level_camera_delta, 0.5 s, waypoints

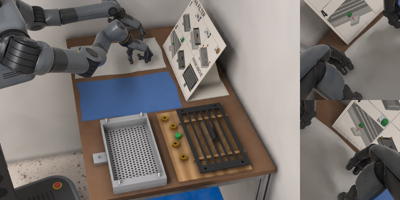R -63 1273 1728, -1 100 0, 96 1 28, 50, tips 17 14 123, 27 80 125, 6 80 124, -13 40 67. L -93 1272 1895, -1 100 1, -100 -1 -6, 50, tips 17 -13 124, 27 -80 125, 6 -80 125, -16 -80 121. Base. Camera 1307, -1 66 75, 100 1 0

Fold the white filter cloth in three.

R499517499500499500500t500500500i500500500m500500500r500499499 L500516500500501500501t500500500i500499500m500500500r500499500 B500500501
